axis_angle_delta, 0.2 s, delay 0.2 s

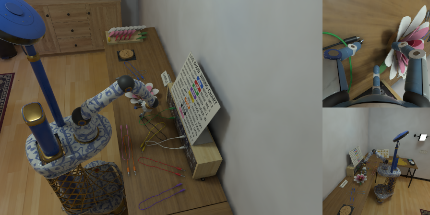R 523 94 56, 3 58 -81, 68 58 45, 80, tips 0 -48 146, 42 24 147, -41 25 147. Base. Camera -65 -997 1430, 38 56 -74, 86 -52 5

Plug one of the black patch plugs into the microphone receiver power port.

position: 0.0 0.1 -0.6; rotation: 0.23 -0.43 -0.87 0.2; gripper: 8.0; thumb: 0.0 0.0 0.0; index: 0.0 0.0 0.0; middle: 0.0 0.0 0.0
